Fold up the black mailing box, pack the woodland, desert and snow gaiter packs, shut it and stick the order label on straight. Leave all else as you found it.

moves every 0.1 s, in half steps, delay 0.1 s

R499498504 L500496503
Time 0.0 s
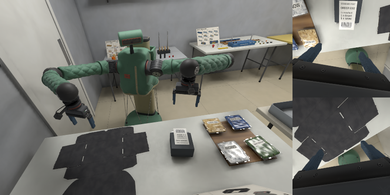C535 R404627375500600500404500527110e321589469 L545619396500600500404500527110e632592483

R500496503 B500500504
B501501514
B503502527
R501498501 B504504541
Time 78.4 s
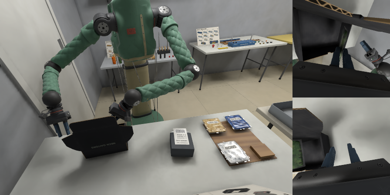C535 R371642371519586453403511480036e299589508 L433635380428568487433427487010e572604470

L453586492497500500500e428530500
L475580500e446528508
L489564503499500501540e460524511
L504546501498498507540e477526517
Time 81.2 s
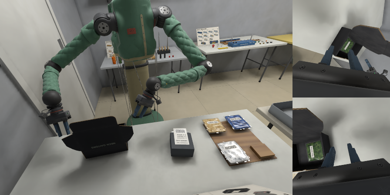C535 R371642372519586453403511480036e299588508 L478636397452576455441435452042e603608494

L622502546494466503500e565514599
L624504544497468503500e563506597
L624506544497472503500e562496596
L622506543497474503497e559488596
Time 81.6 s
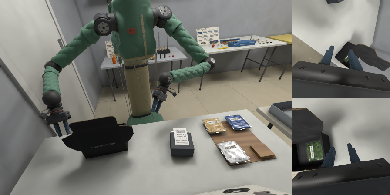C535 R371642371519586453403511480036e299589508 L505637406464573442457432441042e619611516

L621506542497476503500e555484591
L622506543496476501500e554478593
L620506543496476501500e549474591
L625506543497474503500e548468593
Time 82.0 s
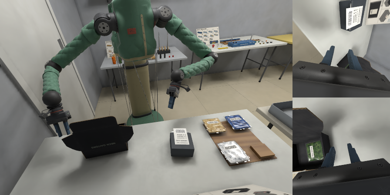C535 R371642372519586453403511480036e299589508 L531639415473571435469430436039e632607538

L625506543497474503500e544464591
L621506542496476501500e538462585
L621506542496476501500e537456581
L624508544497474503500e535452580
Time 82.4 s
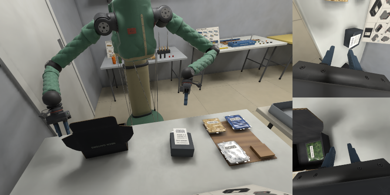C535 R371642372519586453403511480036e299589508 L557641423484569429482428433039e642599559

L624506544497474503500e531450578
L622508543497474500500e527448571
L621512536497476500500
L610522522497478503500
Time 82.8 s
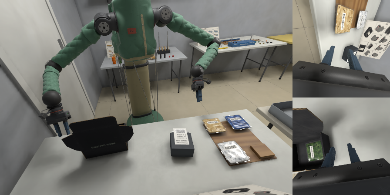C535 R371642372519586453403511480036e299589508 L583643432497568426496426432039e650587576

L572546491499486501500
L535560464499492499500
L509542466
L500514489500500500500
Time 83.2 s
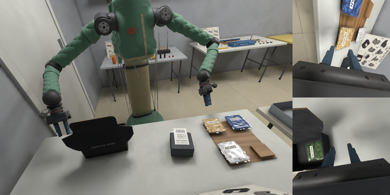C535 R371642372519586453403510480036e300589508 L596653428503567426503426433039e649587581

hold
hold
hold
L501498501
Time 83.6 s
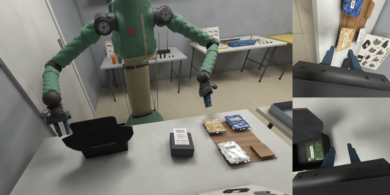C535 R371642372519586453403511480036e299589508 L596653428503567426502426433039e648589580

L501500499
hold
L500498500
hold
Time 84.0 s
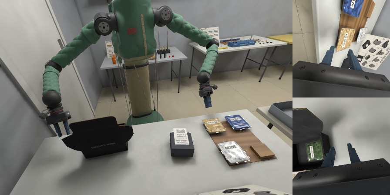C535 R371642371519586453403511480036e300589508 L596653428503567426502426433039e648589580

hold
L502522484e492518477
L502548462e481538460
L504560452
L502558453500502500500
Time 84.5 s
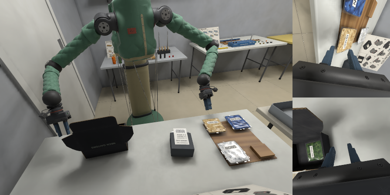C535 R371642372519586453403511480036e299589508 L596658424503567426502426433039e646593576

L502542459
L503524463
L502510468
L502502473500500500460e492510466
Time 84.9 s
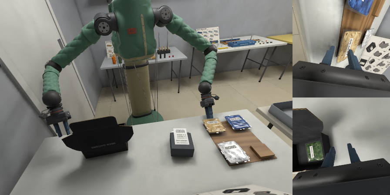C535 R371642371519586453403511480036e299589508 L596668415502567426502426433039e641601568

L503496486e498502477
L501492499e502498490
L501486504e503496494
L501486504500500500500e503496494
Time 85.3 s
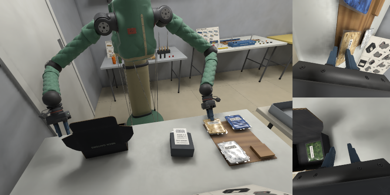C535 R371642371519586453403511480036e299589508 L597668410502567426502426433022e641601565

L501488504e503496494
L501486507e504494493
L500470511e511484497
L500450517e517474500
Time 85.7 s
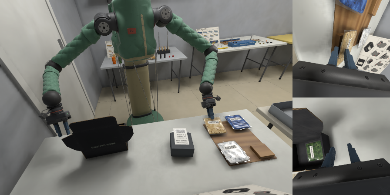C535 R371642371519586453403511480036e299589508 L597665410502566425502425434018e642600565

L500436520e523466503
L501426521e524462505
L501424521e524462505
L501430521e521464505
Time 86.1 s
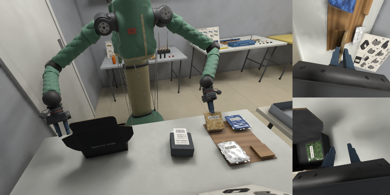C535 R371642371519586453403511480036e299589508 L596652413502566425502425434011e646593568

L501452513
hold
L499498501
hold
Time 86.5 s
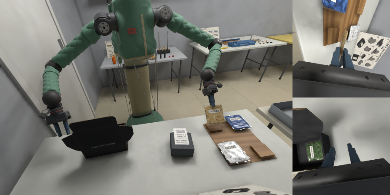C535 R371642371519586453403511480036e299589508 L596643416502567426502426433010e649588569

hold
hold
L501498504
hold
L501498504
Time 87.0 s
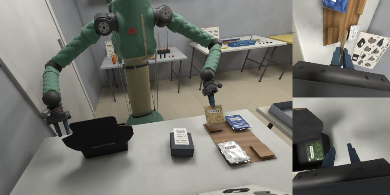C535 R371642371519586453403511480036e299589508 L596643416502567426502426433010e649588569

hold
hold
hold
L469464505500510500500
L435430507500522500500
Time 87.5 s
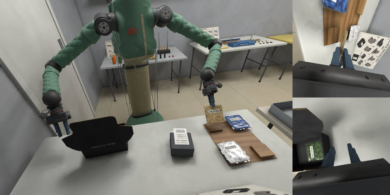C535 R371642371519586453403511480036e299589508 L596643416502567426501426433010e649588570

L416420509500528500500e515472469
L411430503500530500500e509480461
L400446494500534500500e499496448
L394470488500536500500e490510438
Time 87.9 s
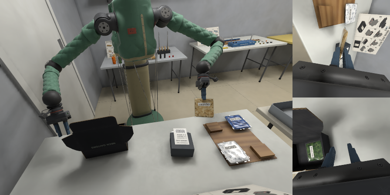C535 R371642372519586453403511480036e299589508 L577627417487567427487426434010e652583565

L389486483500538500500e484520429
L390496478501536501500e477526425
L393502478501536501500e473524420
L387502478499536501500e470522415
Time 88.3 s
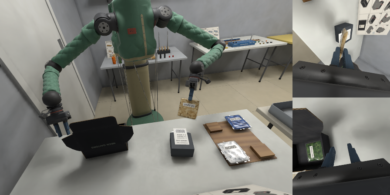C535 R371642371519586453403510480036e299589508 L554625412468568434470426439010e649586551

L389502480500536500500
L390502478500536500500
L390502478500536500500
L391504480500536500500e456512406
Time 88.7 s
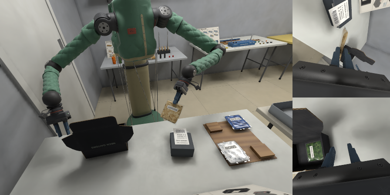C535 R371642371519586453403511480036e299589508 L530627407452568444455426449010e642591534

L390502478500536500500e452506402
L390500478500536500500
L393500478500534500500
L393500478501532501500
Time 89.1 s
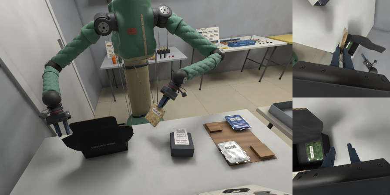C535 R371642371519586453403510480036e299588508 L506628402439568459443427463010e632593515

L394500477500528500500
L394500474500524500500e424508410
L397500471500518500500e422506414
L400500472500516500500e418508421
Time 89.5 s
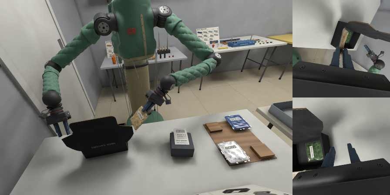C535 R371642371519586453403511480036e299588508 L483629396432568472437427474010e618595496

L399500470500514500500e412508424
L401498470500512500500e411506428
L400496469500510500500e406504432
L399498467500510500500e402502433
